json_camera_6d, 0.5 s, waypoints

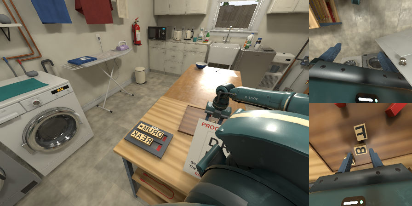R 322 114 645, 0 81 59, 88 28 -39, 50. L -458 86 126, 0 81 59, -77 38 -52, 110. Base. Head -40 36. Camera 532, 0 -81 -59
{"right": {"position": [0.322, 0.114, 0.645], "rotation": [0.477, -0.518, 0.711, 0.879, 0.277, -0.387], "gripper": 0.050}, "left": {"position": [-0.458, 0.086, 0.126], "rotation": [0.641, 0.451, -0.621, -0.768, 0.377, -0.518], "gripper": 0.110}, "base": [0.000, 0.000, 0.000], "head": [-0.696, 0.628]}

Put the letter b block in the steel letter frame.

{"right": {"position": [0.322, 0.136, 0.660], "rotation": [0.477, -0.518, 0.710, 0.879, 0.278, -0.388], "gripper": 0.048}, "left": {"position": [-0.458, 0.086, 0.126], "rotation": [0.641, 0.451, -0.621, -0.768, 0.377, -0.518], "gripper": 0.110}, "base": [0.000, 0.000, 0.000], "head": [-0.695, 0.628]}
